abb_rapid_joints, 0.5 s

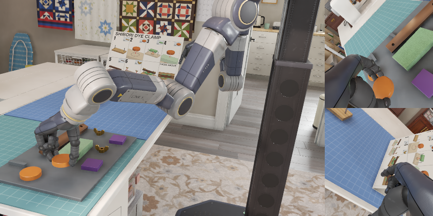R joints 67 7 -7 133 36 -114 -37, 291 -364 165, 0 0 -100, 100 0 0, 72, tips 15 -12 123, 15 105 124, 6 43 75, -9 40 66, -21 39 60. L joints 45 39 24 69 21 -94 -72, 423 561 71, 0 0 -100, -98 18 0, 42, tips 15 -15 124, 24 -72 125, 6 -72 126, -10 -40 60, -21 -40 54. Torso joints 564. Base. Camera 31 1125 435, 24 -91 -32, -96 -28 6
T_ROB_R: MoveAbsJ [67.2,7.1,-7.1,132.6,35.8,-114.2,-37.5], vmax, fine, tool0;
T_ROB_R: g_MoveTo 71.7;
T_ROB_R: Set_thumb [15.1,-12.3,123.0];
T_ROB_R: Set_index [15.0,105.4,123.7];
T_ROB_R: Set_middle [6.1,43.4,74.5];
T_ROB_R: Set_ring [-9.5,40.5,66.3];
T_ROB_R: Set_little [-21.2,38.9,60.0];
T_ROB_L: MoveAbsJ [45.0,38.9,23.9,68.5,21.2,-94.2,-72.1], vmax, fine, tool0;
T_ROB_L: g_MoveTo 42.0;
T_ROB_L: Set_thumb [15.0,-15.1,124.4];
T_ROB_L: Set_index [23.6,-72.2,125.4];
T_ROB_L: Set_middle [6.1,-72.0,125.5];
T_ROB_L: Set_ring [-9.9,-40.2,59.5];
T_ROB_L: Set_little [-21.4,-39.8,53.7];
Set_torso [564.0];
Set_base [0.0,0.0,0.0];

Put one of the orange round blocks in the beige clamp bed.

T_ROB_R: g_MoveTo 71.8;
T_ROB_R: Set_thumb [14.9,-11.9,123.1];
T_ROB_R: Set_index [15.4,105.6,124.2];
T_ROB_R: Set_middle [6.3,44.0,75.0];
T_ROB_R: Set_ring [-9.5,40.6,66.2];
T_ROB_R: Set_little [-21.0,39.2,60.3];
T_ROB_L: MoveAbsJ [29.9,30.2,21.5,85.9,20.8,-93.8,-54.7], vmax, fine, tool0;
T_ROB_L: g_MoveTo 27.0;
T_ROB_L: Set_thumb [16.0,-30.3,122.3];
T_ROB_L: Set_index [22.6,-64.1,123.9];
T_ROB_L: Set_middle [6.0,-66.0,123.8];
T_ROB_L: Set_ring [-10.0,-41.2,57.4];
T_ROB_L: Set_little [-21.5,-41.3,51.0];
Set_base [-0.1,0.1,0.0];
